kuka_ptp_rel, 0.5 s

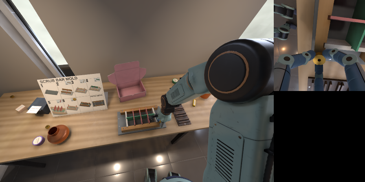R joints -14 26 126 -6 21 25, 357 96 74, 0 0 -100, 99 -11 0, 19, tips 0 -18 146, 16 7 147, -16 8 146. Torso joints 280. Base. Head 8 50. Camera 48 222 746, 64 9 -76, 14 -99 0

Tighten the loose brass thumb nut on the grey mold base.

PTP_REL {A1 -0.07, A2 -0.02, A3 -0.06, A4 -0.46, A5 0.15, A6 59.75}
GRIP(4.0)
SET_index({index_x -0.1, index_y 1.5, index_z -0.1})
